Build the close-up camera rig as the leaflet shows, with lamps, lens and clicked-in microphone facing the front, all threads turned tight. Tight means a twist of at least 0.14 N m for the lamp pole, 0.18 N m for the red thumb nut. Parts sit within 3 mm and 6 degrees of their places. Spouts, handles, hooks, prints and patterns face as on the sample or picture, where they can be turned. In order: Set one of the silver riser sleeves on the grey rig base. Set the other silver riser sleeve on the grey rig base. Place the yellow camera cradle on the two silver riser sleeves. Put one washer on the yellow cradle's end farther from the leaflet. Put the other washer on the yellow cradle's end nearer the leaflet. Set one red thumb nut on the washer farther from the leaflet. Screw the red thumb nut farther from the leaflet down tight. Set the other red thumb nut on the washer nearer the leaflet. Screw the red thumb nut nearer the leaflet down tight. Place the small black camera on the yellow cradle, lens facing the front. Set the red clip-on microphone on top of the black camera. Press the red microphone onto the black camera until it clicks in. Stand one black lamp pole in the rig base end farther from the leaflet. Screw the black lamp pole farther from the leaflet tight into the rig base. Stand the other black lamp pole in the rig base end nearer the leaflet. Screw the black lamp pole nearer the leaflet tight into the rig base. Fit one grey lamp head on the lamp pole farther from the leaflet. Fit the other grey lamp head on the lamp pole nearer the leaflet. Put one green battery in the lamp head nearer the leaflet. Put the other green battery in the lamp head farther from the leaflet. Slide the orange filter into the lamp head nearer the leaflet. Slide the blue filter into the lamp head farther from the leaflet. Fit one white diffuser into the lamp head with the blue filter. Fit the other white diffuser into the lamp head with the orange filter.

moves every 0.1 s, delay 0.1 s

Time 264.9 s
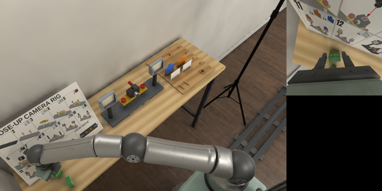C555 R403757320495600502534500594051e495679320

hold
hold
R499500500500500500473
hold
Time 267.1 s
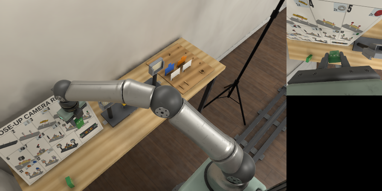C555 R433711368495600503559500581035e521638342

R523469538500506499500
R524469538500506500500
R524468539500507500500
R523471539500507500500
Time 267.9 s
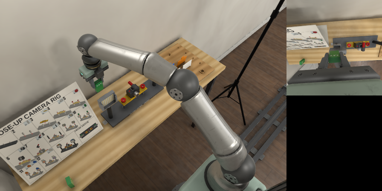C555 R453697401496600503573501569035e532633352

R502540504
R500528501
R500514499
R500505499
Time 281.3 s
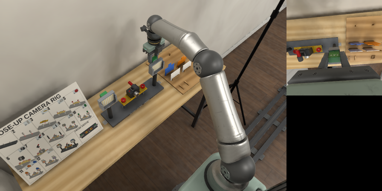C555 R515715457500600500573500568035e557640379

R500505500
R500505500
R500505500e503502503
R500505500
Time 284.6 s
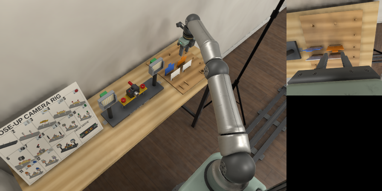C555 R564738494495600505575501567042e579675402

hold
hold
hold
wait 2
R499511500
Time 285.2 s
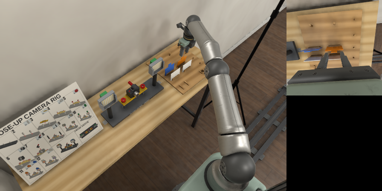C555 R564738494495600505575500567039e579674402

R499521500500501500500
R500523500
R500517500
R500510500
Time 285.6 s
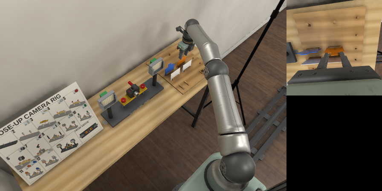C555 R564746494495600505575500566039e579676402

R500504501
hold
hold
R500500499500500500478
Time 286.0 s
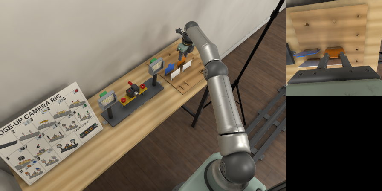C555 R564748495495600505575500566039e579677403

hold
hold
hold
R500500500500500499492
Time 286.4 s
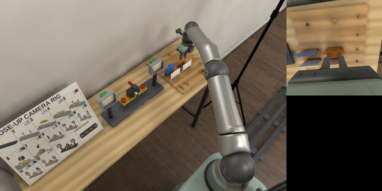C555 R564748494495600505575500566023e579676402

hold
R500500500500500500500
hold
hold
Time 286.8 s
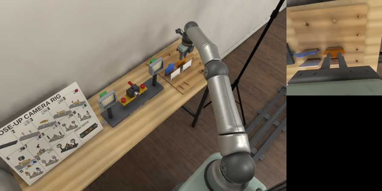C555 R564748494495600506575500566023e579676402

R501483500
R501465498
R498455493
R492455487
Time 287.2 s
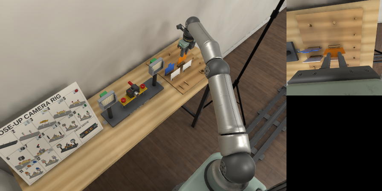C555 R564735493495600506575500566023e579669400

R484463475
R479474463499499499500
R476481457
R474485456
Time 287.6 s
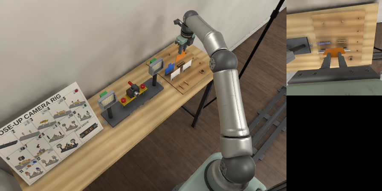C555 R555722479496600506575499567023e577646389

R474486455499500500500
R474486455
R474486456498500499500
R473486456
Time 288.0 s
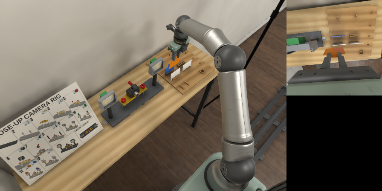C555 R543716459497600504575499566023e573630374

R472486457
R471486458e496479473
R469485460499499500500
R468485462499499499500
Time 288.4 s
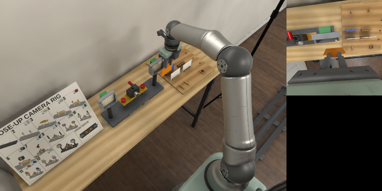C555 R530709440497600504574500567023e570620362

R465485462
R464485464499500500500
R463484466
R461484468499500499500
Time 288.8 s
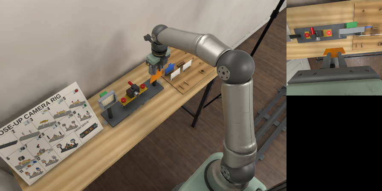C555 R514703424498600503574500567023e566616353

R459485470499499499500
R457485473
R457484475499500500500
R456484476
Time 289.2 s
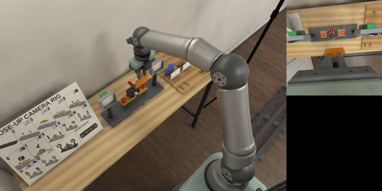C555 R495695411499600502574500568023e560616349

R455485477499500499500
R454484478
R454485478499499500500
R455489478
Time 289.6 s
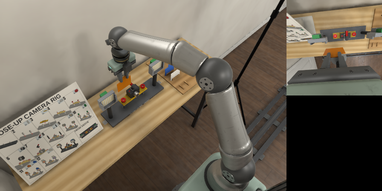C555 R475688401500600500573500568023e549621349

R460504481
R466520484500500500500
R480525491
R493523497
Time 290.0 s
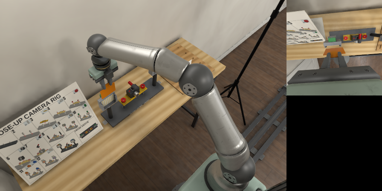C555 R461694394500600500573500568023e539627350

R500514500
hold
hold
hold
hold
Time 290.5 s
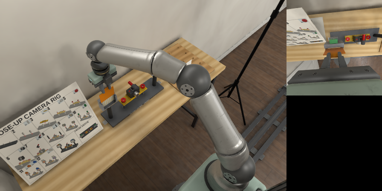C555 R461698394500600500573500568023e539627350

R499502501
R499504501
R499505501
R500505500
R500505500
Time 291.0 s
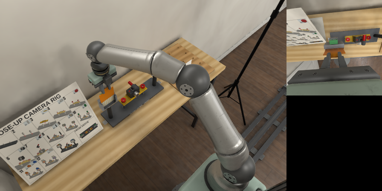C555 R460700395500600500573500568023e538628351

R500505500
R500505500
R500505500
R500505500
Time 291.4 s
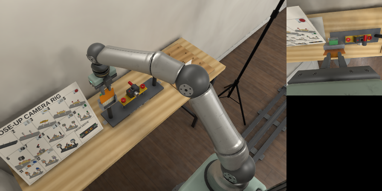C555 R460702395500600500573500568023e538628351

R500505500
R500505500
R500506500
R500506500
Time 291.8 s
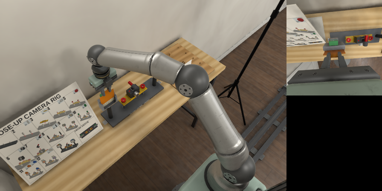C555 R460704395500600500573500568023e538629351

R500505500
R500504500
R500505500
R500505500
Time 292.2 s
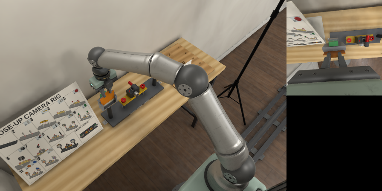C555 R460707395500600500573500568023e538629352

R500505500
R500505500
R500505500
R500505500
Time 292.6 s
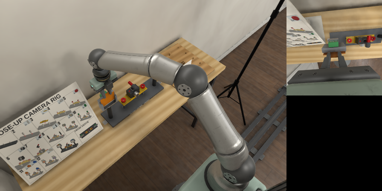C555 R460709395500600500573500568023e537629352

R500505500
R500505500
R500504500
R500502500
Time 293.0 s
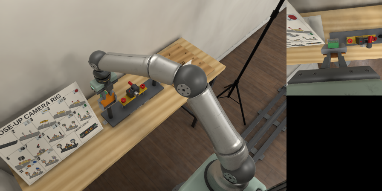C555 R460711395500600500573500568023e537630352

R500501500
hold
hold
R500500500500500500510
hold
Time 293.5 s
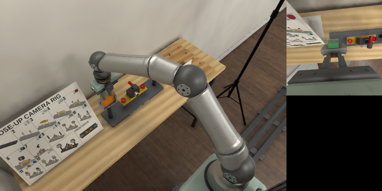C555 R460712395500600500573500568023e537630352

hold
hold
R500491500
R500476500
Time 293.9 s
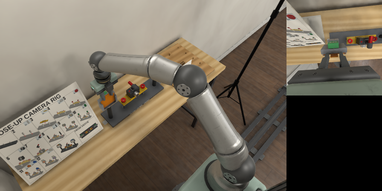C555 R460711395500600500573500568033e537629352

R502462501
R505454504
R512457513
R522466523499500499500e513497508
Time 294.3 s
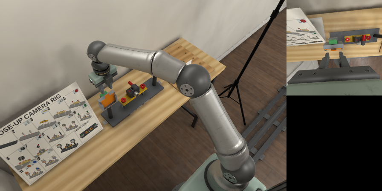C555 R462694396500600500573500568033e540626351

R530479530e516498513
R534492535e516498513
R535499536499500499500e515499513
R536503537e514501514
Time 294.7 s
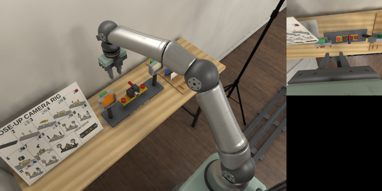C555 R475686410501600499573500568033e547626356

R536505538499501499500e513503514
R536506537
R536507537499500499503
R536509536
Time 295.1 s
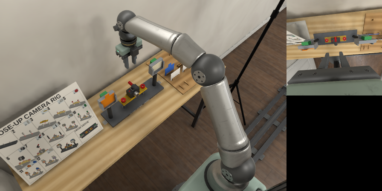C555 R491688426502600497574500568033e553628363

R535510536
R535512536500501499500
R535514536499501499500
R534515535
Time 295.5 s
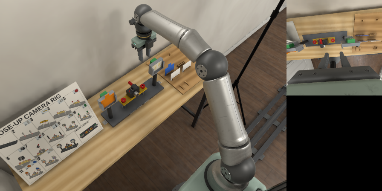C555 R507693443503600496574500567036e557632372

R534516535500500499500
R534517535
R534519535499501499500
R534519534
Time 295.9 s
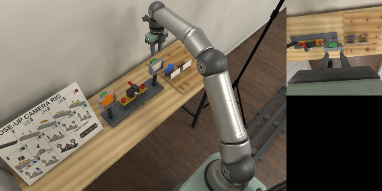C555 R523701458504600495574500567036e561642382

R532521533500500499503
R531524532500500499500
R527531529
R522539523
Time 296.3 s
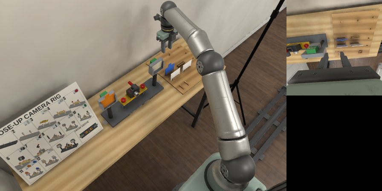C555 R537711473505600494575500566039e565656392

R515544515
R508547509500500499500
R503543504
R500533501500500500500
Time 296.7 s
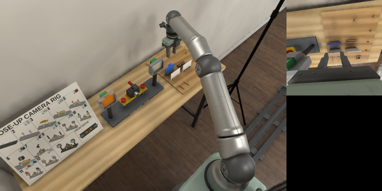C555 R543731479506600493575500566039e566665397

R500519499
R500508500
R500501500
hold
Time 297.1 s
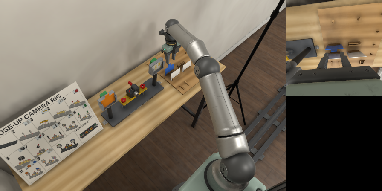C555 R543738479506600494575500566039e566666397

hold
R500511500
R500521500
R500522500
R500517500
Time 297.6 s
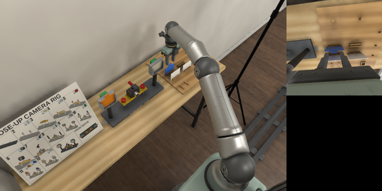C555 R543744479506600493575500566039e566668398

R500511500
hold
R500500500
R500500500501500500479
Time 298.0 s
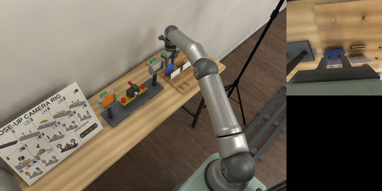C555 R543748479506600494575500566039e566669398

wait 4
R500500500500500500492
hold
hold
R500482500
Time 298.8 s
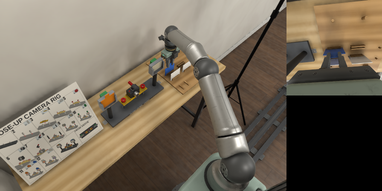C555 R543748479506600494575499566023e566669398

R499464501
R499452501
R499449500
R499447498
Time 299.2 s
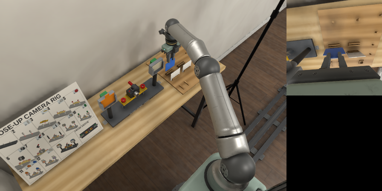C555 R543731479506600495575499566023e566663396

R497446496500500501500
R494447493
R492448489
R489450485501500501500
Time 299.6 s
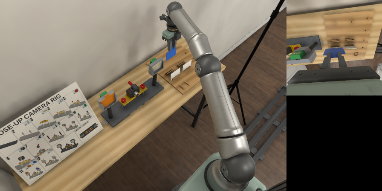C555 R541707477505600495575500566023e564659394

R487452482
R484454477502499501500
R480461474502499502500
R477476467502499502500
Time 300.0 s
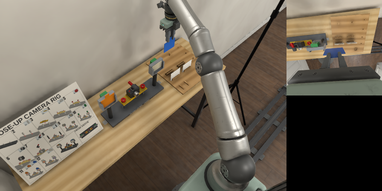C555 R534687468503600497574499567023e563645385

R473497464502499502500e506457466
R475519466
R481533473501500502500
R489534485
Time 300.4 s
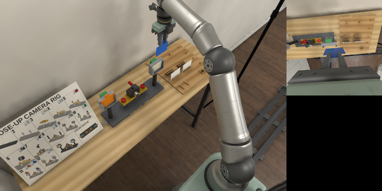C555 R523689453501600500574499568023e565630372

R496526494
R499514499
hold
hold
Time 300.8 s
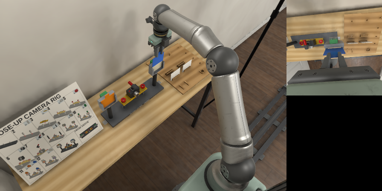C555 R521698450500600500574500568023e565629371

hold
hold
R500502501500499499500
R499504501
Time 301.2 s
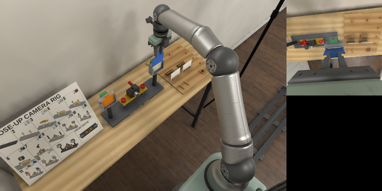C555 R521698450500600500573500568023e565630372

R499506501
R500505501
R500505500
R500505500
